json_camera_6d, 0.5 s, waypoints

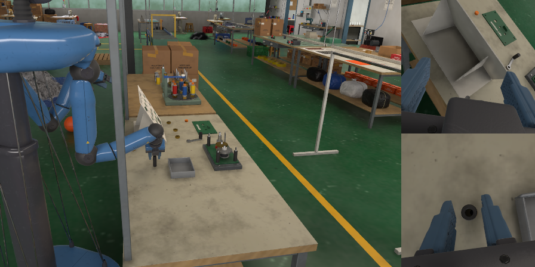R -239 117 1740, -14 57 81, 98 -4 20, 35. L -509 -277 1900, 54 28 79, 83 -2 -56, 94. Base. Camera 1621, 3 -93 -37
{"right": {"position": [-0.239, 0.117, 1.740], "rotation": [-0.148, -0.818, 0.556, 0.979, -0.043, 0.198], "gripper": 0.035}, "left": {"position": [-0.509, -0.277, 1.900], "rotation": [0.143, -0.958, 0.247, 0.827, -0.021, -0.561], "gripper": 0.094}, "base": [0.000, 0.000, 0.000]}

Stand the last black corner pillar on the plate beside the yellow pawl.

{"right": {"position": [-0.239, 0.121, 1.741], "rotation": [-0.149, -0.818, 0.556, 0.980, -0.045, 0.196], "gripper": 0.000}, "left": {"position": [-0.509, -0.277, 1.900], "rotation": [0.143, -0.958, 0.247, 0.827, -0.021, -0.561], "gripper": 0.094}, "base": [0.000, 0.000, 0.000]}
